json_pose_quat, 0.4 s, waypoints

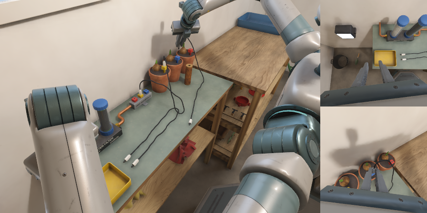R 687 -258 241, 44 -37 -82, -65 -76 0, 13. L 454 566 249, 31 4 -95, 14 -99 0, 39. Base. Camera 123 639 691, 47 -60 -65, -79 -61 0
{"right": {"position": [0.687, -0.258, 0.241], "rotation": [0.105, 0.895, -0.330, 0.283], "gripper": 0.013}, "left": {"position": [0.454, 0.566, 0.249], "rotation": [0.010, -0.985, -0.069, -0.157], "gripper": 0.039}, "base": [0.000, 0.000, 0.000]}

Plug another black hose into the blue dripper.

{"right": {"position": [0.688, -0.257, 0.229], "rotation": [0.123, 0.881, -0.319, 0.327], "gripper": 0.000}}
